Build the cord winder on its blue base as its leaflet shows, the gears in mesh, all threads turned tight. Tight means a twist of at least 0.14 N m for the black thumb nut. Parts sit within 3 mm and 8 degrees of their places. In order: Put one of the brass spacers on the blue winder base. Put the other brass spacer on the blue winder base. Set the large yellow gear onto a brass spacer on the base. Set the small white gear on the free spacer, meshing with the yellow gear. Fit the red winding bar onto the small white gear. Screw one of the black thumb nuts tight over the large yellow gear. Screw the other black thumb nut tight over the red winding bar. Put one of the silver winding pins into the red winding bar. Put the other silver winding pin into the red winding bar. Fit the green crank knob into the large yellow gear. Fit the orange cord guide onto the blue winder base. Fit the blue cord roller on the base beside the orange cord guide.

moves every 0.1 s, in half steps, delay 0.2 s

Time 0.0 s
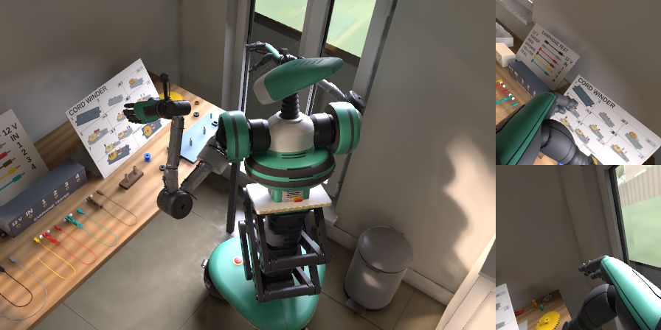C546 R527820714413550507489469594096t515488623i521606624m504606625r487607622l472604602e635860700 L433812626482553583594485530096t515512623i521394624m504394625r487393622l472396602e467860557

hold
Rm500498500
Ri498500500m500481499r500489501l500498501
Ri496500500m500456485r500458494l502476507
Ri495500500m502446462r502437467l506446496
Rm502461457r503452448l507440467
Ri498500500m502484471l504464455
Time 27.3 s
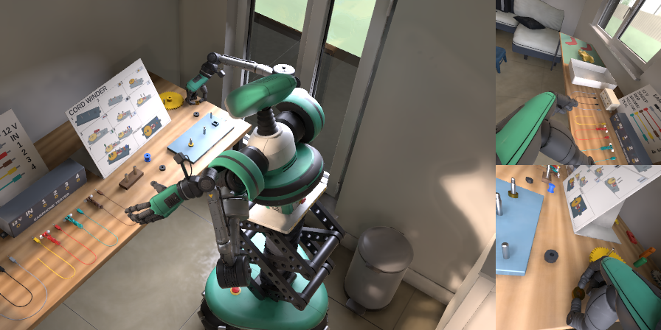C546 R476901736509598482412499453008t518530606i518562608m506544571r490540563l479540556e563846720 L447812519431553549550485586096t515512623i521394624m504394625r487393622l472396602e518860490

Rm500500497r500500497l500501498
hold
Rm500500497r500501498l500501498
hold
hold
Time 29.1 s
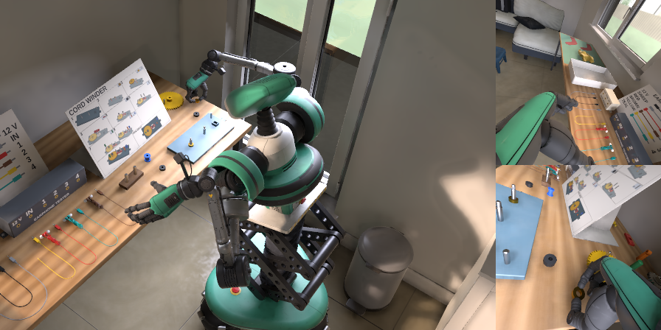C546 R476897736509598482412499453008t518530607i518562608m506544568r490542560l479540555e564845721 L447812519431553549550485586096t515512623i521394624m504394625r487393622l472396602e518860490

Re496540489
Re492540489
Re488540488
R502500501e486542487
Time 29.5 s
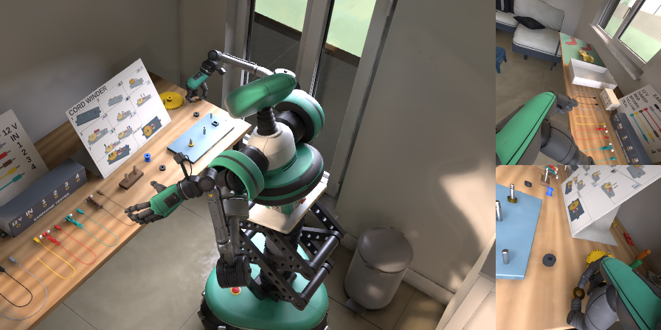C546 R475897736508598482411499454008t518530607i518562608m506544568r490542560l479540555e563854719 L447812519431553549550485586096t515512623i521394624m504394625r487393622l472396602e518860490

Re485540484
R502500501e482540482
Re478536481
R502500501e476536477
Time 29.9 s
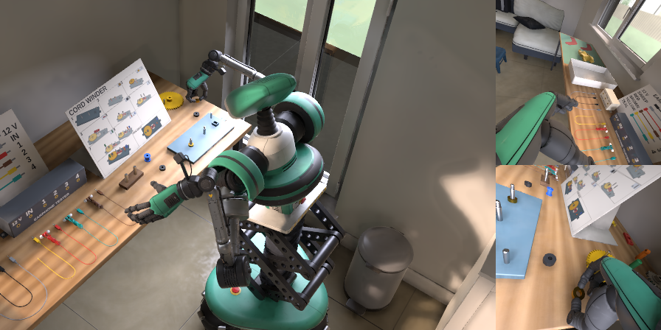C546 R476897736509598483411499453008t518530607i518562608m506544568r490542560l479540555e561862715 L447812519431553549550485586096t515512623i521394624m504394625r487393622l472396602e518860490

R502502501e472536475
R502502501500502500500e470534475
Re468530474
hold
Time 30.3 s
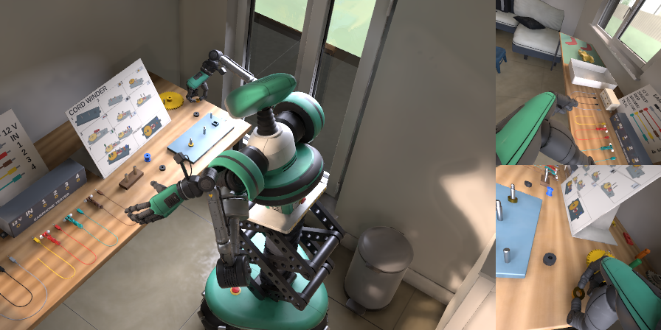C546 R476897736508598483412499453008t518530607i518562608m506544568r490542560l479540555e556869710 L447812519431553549550485586096t515512623i521394624m504394625r487393622l472396602e518860490

R500500500
hold
hold
hold
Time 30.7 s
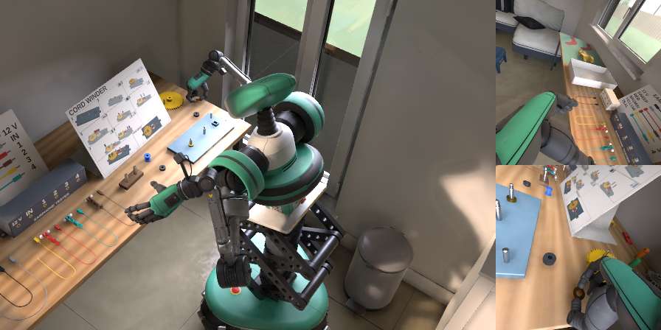C546 R475897736508598483411499454008t518530607i518562608m506544568r490542560l479540555e554871708 L447812519431553549550485586096t515512623i521394624m504394625r487393622l472396602e518860490

R501486498499502497500
R502468496501506498500
R505446489510514503500
R509436476518518509500
R516448443527510517500e559550484
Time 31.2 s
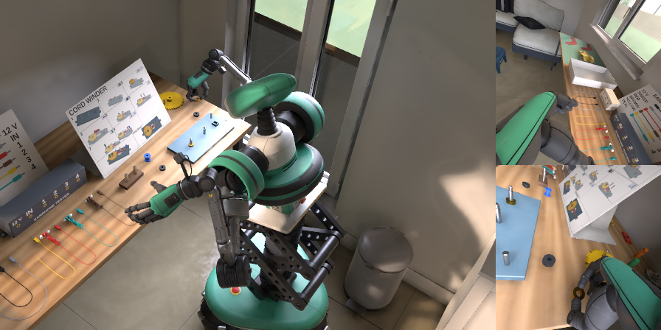C546 R476894736509598483410500456008t518530607i518562608m506544568r490542560l479540555e555871709 L447812519431553549550485586096t515512623i521394624m504394625r487393622l472396602e518860490

R519472409531492524500e569562471
R518500384524470518500
R513510375512452508500t500502498
R513506371496444494500i501495498m500500499l500501499
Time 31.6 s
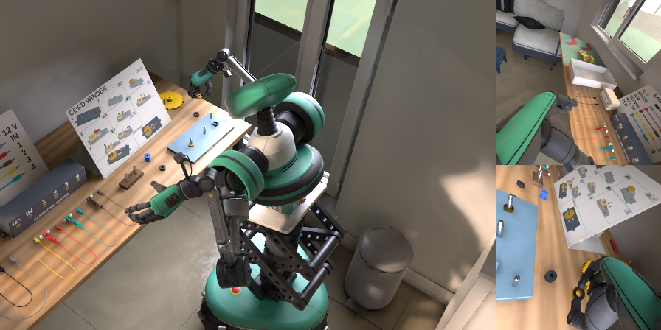C546 R479886720494600503411496454008t518530607i518562608m506544568r490542560l479540555e568881705 L447812519431553549550485586096t515512623i521394624m504394625r487393622l472396602e518860490

R512490373486446482500r499500499e471492501
R514472383481454475500t500503498m500500498r499500498l500501498e467468522
R516466399478462472500m500500498r500501498e475452534
R516476426481474475500e483456530
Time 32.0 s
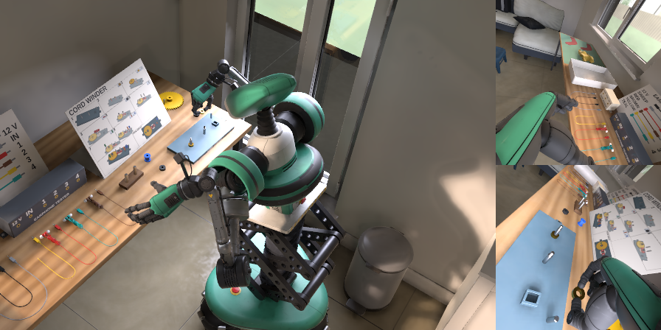C546 R483884695503600497432500427008t518530606i518562608m506544566r490542559l479541553e565880705 L447812519431553549550485586096t515512623i521394624m504394625r487393622l472396602e518860490

R510490452486486482500e492468521
R505508476e504484511
R502516492497498496500t500502498e510492507
R501514498498498499500t499501499i500496499m500500501e509496504
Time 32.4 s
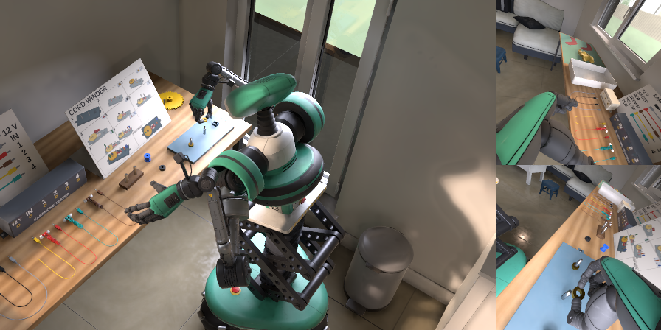C546 R486882684516598490441502419008t517530607i518562609m506544565r490543558l479541553e563874709 L447812519431553549550485586096t515512623i521394624m504394625r487393622l472396602e518860490

R500506500m500500502r500499501l500499501
Rr500499502l500499502
Ri501496498
hold
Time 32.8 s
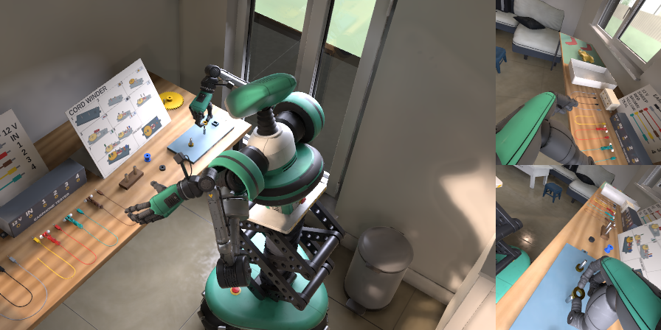C546 R486884684517598489442501419008t517530607i518562609m506544567r490542559l478540554e564873710 L447812519431553549550485586096t515512623i521394624m504394625r487393622l472396602e518860490

R501502498
R498506495498500499500
R498512495499500497500
R500516496
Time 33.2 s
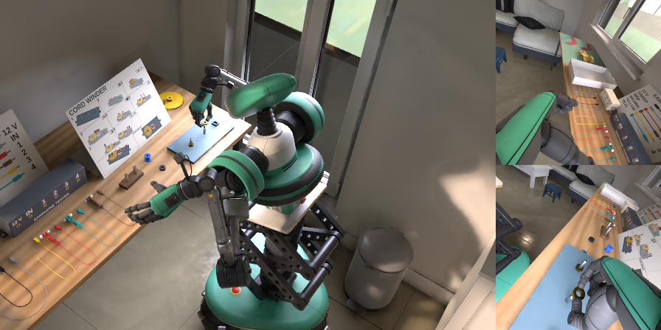C546 R486885684517598489442501419008t517530607i518562609m506544567r490542560l478540554e564874710 L447812519431553549550485586096t515512623i521394624m504394625r487393622l472396602e518860490

R501518498
R500516500
R500512500
hold
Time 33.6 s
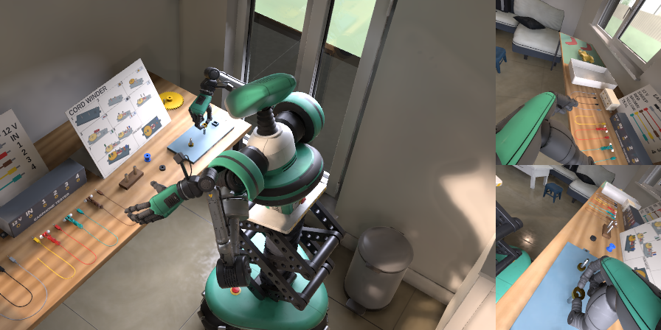C546 R486888683518598489442502419008t517530607i518562609m506544567r490542560l478540554e564875709 L447812519431553549550485586096t515512623i521394624m504394625r487393622l472396602e518860490

hold
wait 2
R500504500
R500512500
R500518500
